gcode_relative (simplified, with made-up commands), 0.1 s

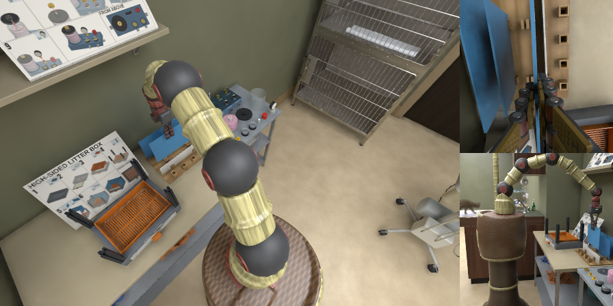R 711 -201 238, 2 0 -100, -100 9 -2, 3. Base. Camera 29 132 1075, 37 -44 -82, -76 -65 0

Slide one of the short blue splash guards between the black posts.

G91 G1 X-12.4 Y15.8 Z11.1 A0.2 B0.1 C-1.3 S0.0
